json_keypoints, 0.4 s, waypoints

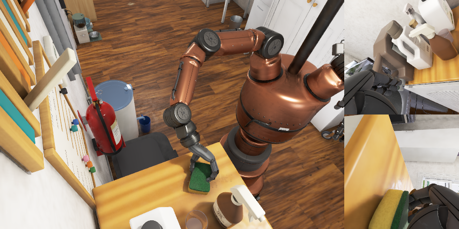R 647 -243 18, 61 15 -78, -13 99 9, 46, tips 12 9 105, 17 67 106, 3 67 105, -11 62 102. L 513 19 301, 0 0 -100, -100 0 0, 81, tips 13 10 103, 18 -89 104, 3 -89 105, -11 -90 102. Camera 965 -249 739, -56 -20 -80, -38 93 4
{"right": {"points": [574.4, -261.1, 111.5, 651.7, -275.4, 15.0, 643.1, -210.3, 21.0], "thumb": [11.6, 8.6, 104.7], "index": [17.1, 67.2, 105.5], "middle": [3.4, 67.1, 105.5], "ring": [-10.9, 61.6, 101.7]}, "left": {"points": [512.7, 18.5, 420.6, 462.3, 18.6, 300.6, 562.9, 18.6, 300.6], "thumb": [12.6, 10.3, 103.3], "index": [17.8, -89.0, 104.3], "middle": [3.4, -89.5, 105.3], "ring": [-10.6, -90.1, 102.1]}}

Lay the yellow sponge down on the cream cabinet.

{"right": {"points": [546.8, -207.6, 111.0, 623.1, -214.9, 15.1, 616.2, -163.5, 19.8], "thumb": [12.6, 12.4, 104.7], "index": [17.3, 65.9, 105.4], "middle": [3.6, 64.3, 105.5], "ring": [-10.8, 61.2, 101.7]}, "left": {"points": [512.7, 19.5, 420.5, 462.4, 19.4, 300.6, 563.0, 19.5, 300.5]}}
